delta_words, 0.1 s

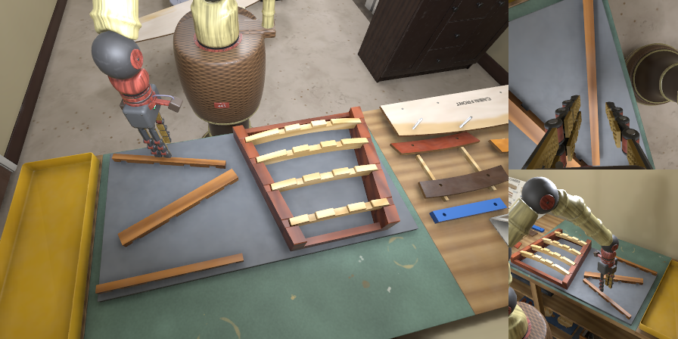R -249 573 416, 0 100 0, 7 0 100, 39. Base. Camera 684, 1 86 51, 100 -1 0

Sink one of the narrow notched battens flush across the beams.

R left 1 down 4 tipaway 0 B500500500
